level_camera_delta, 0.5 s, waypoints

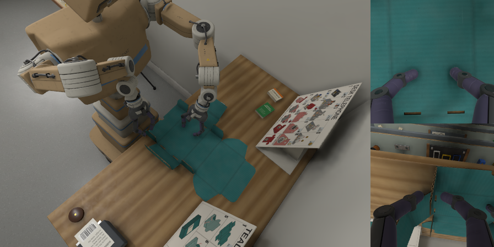R -95 853 408, 27 89 -36, 65 10 75, 26, tips 0 -22 146, 0 21 147. L 98 897 441, -23 94 -27, -77 0 64, 50, tips 0 36 145, 0 -30 145. Base. Camera 1755, 7 88 47, 100 -8 0

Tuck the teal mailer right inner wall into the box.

R501501499500500500490t500505500i500495500 L501510502500500499523t500509501i500486502 B500500500
